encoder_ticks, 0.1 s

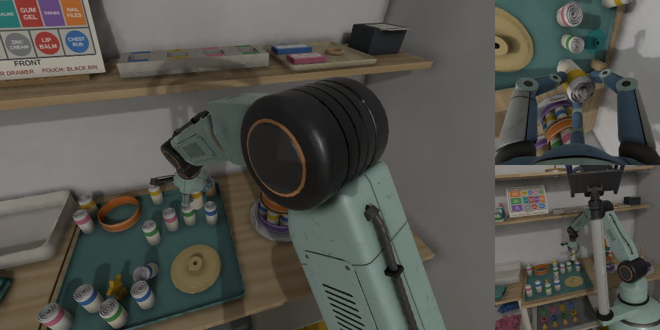R joints -17 25 94 -20 33 66, 591 144 214, 42 -3 -91, 75 -56 36, 40, tips 0 -26 146, 25 14 146, -25 15 146. Torso joints 287. Base. Camera 51 178 730, 72 -29 -63, -37 -93 0
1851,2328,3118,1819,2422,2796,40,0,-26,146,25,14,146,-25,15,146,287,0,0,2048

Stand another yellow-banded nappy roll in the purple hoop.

1902,2256,3229,1827,2385,2775,25,0,-17,143,13,8,142,-13,7,142,287,0,0,2048
